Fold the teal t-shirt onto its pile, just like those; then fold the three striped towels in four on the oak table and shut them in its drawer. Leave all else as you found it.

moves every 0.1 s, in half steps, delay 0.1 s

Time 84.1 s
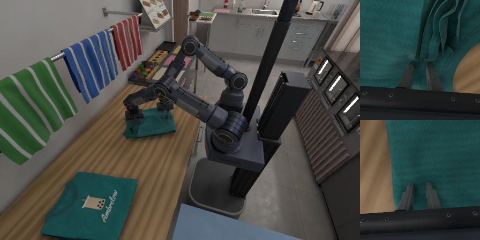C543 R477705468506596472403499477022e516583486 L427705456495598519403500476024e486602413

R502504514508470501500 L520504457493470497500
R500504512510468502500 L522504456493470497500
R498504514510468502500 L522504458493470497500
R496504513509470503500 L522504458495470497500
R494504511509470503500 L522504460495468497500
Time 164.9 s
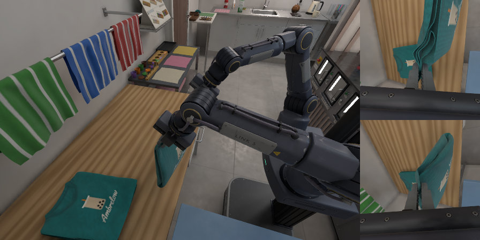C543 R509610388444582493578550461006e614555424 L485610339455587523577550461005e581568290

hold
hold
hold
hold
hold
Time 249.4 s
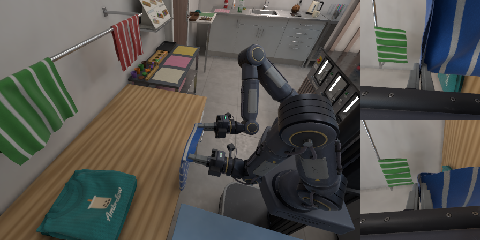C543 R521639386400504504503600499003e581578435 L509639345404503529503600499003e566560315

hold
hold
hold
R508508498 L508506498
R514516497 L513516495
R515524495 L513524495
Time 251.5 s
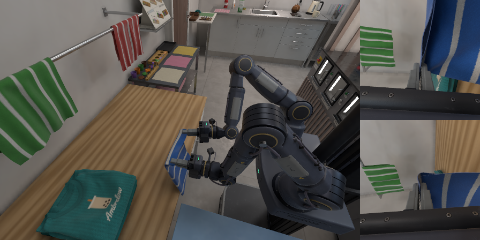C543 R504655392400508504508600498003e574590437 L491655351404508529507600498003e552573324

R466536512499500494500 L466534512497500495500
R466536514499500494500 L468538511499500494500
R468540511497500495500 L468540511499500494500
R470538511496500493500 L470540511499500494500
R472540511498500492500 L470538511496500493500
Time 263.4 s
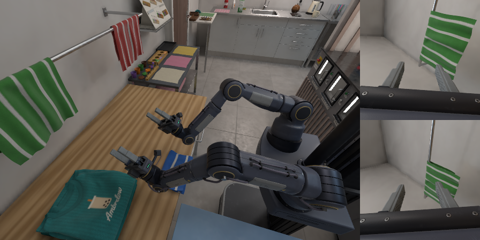C543 R469621392429429501434567533059e561607416 L443621341433427514433567533060e533605320

hold
L504498501
B502500501
B510498503
B521496507
B532495511
B542494515
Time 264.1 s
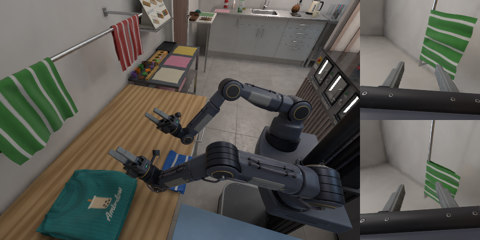C543 R466620392429429500433567533059e557607417 L440620341433427513433567532060e530605321

B550493518
B556491520
R504496501 B561491521
B564490522
B564491522
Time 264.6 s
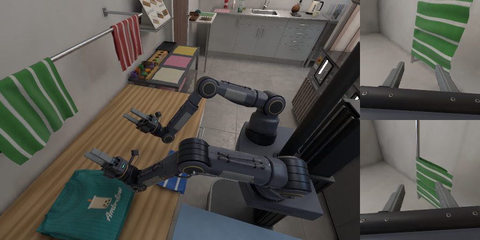C543 R439621392429430496431567528059e530607422 L417621339432427509431567528060e509605325

B562491522
B559491521
B552492518
B545493516
B534495512
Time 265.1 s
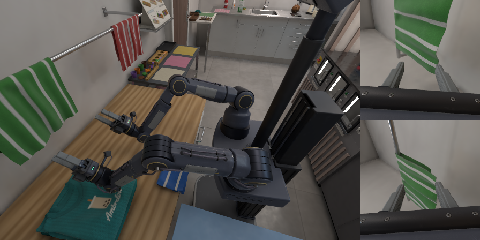C543 R411621390430430491430567523059e497607426 L393621335432427504430567523060e483605327

B525496509
B513498504
hold
hold
hold
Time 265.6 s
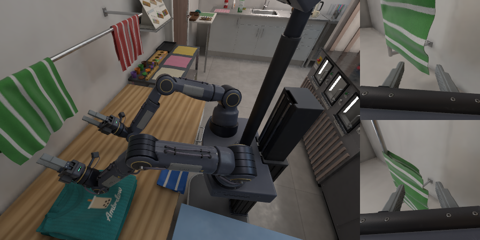C543 R398621388430430488429567521059e485606427 L381621333432427502429567521060e474605328

hold
hold
hold
hold
R494490498 L492494500
R482484493 L482488499
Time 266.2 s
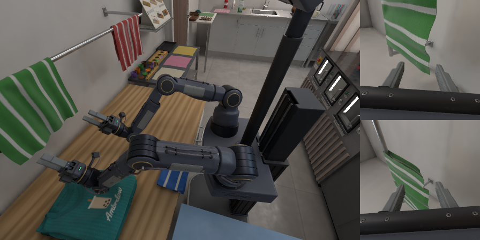C543 R398621388430430488429567521059e485607427 L382621333432427502429567521060e474605328

R471476487 L472484495
R467472486 L466482494
R465470486 L462482494
R465472488500502500500 L464482496500502500500
R469474488 L468484496
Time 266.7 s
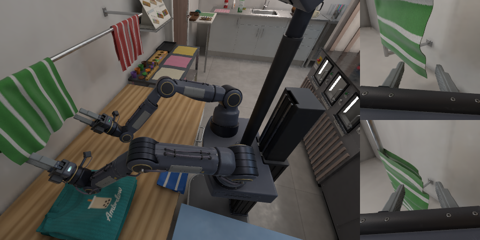C543 R391615385430429488429567521059e485609424 L374617331432427502429567521060e473609327

R477478489 L476486497
R490488495 L488490499
hold
hold
hold
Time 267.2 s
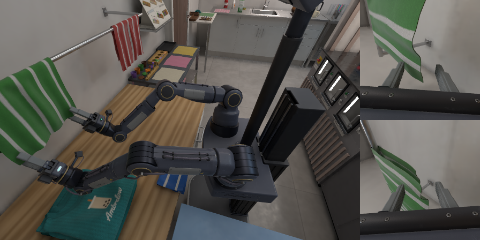C543 R385611382430429489429567522059e485611421 L368615330432427503429567522060e472612327

R502498502
hold
L502498504
L502496506
hold
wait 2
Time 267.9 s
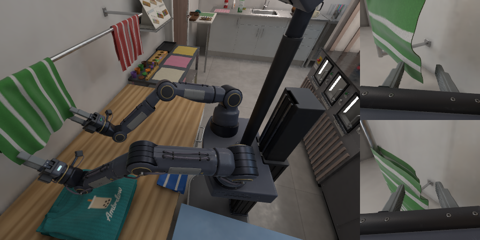C543 R385611382430429489429567522059e485611421 L368615331432427503429567522060e472612328

hold
R504498502500500500460 L504498500500500500460
R504498502500500500460 L504498502500500500460
R502496502500500500460 L504498502500500500460
L502498502500500500460
L502498502500500500460
R504498502500500500460 L504498502500500500473
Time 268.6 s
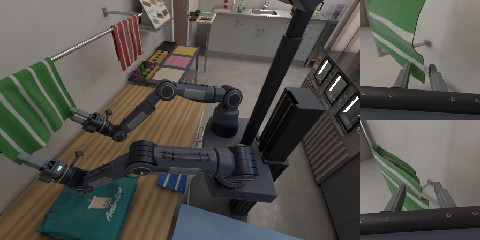C543 R385611382430430489429567522048e485611421 L368615331432427503429567522027e472612328

R504498502500500500466
hold
hold
hold
hold
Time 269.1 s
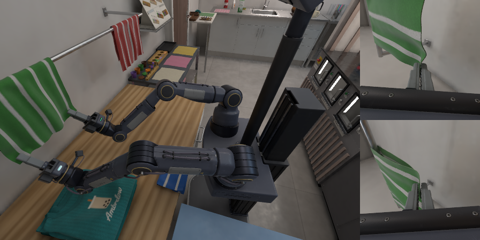C543 R385611382430430489429567522002e485611421 L368615331432427503429567522002e472612328

hold
hold
hold
hold
R512494503 L512492499
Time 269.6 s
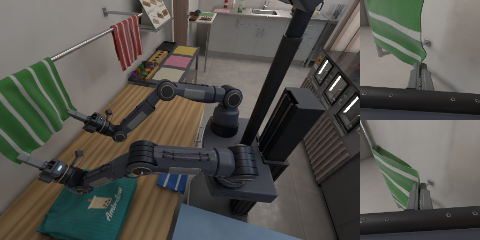C543 R385611382430430489429567522002e485611421 L368615331432427503429567522002e472612328

R522490505498498498500 L522486499498498498500
R530484506498496496500 L534478500498498496500
R534484508498496494500 L538474500498498496500
R536482508500496494500 L540474498498498496500
R538480508500496494500 L544472498496498496500
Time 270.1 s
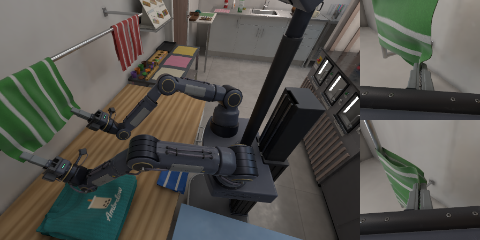C543 R390609383428432488431569520002e487603424 L373612331430429502431569520002e475603326

R543476510500496494500 L548468500496498494500
R547472510498496494500 L552466501498498494500
R549470512498494492500 L552464503498496494500e534438500
R547470512498494490500 L554462503498496492500e538438502
R545468514498494490500 L554462503496496490500
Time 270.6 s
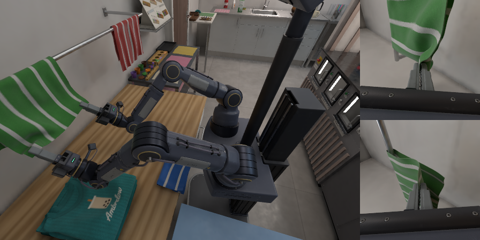C543 R401603386424436486434574517002e492589430 L385605331426433503434573517002e482587325

R547466512498494490500 L556462503496496490500
R547464512497494488500 L556458505497496488500
R547464514497494488500e542450534 L556458505497494488500
R545462514497494488500e544452534 L554458507497494488500
R545460516497496488500e548452532 L556458507495496488500
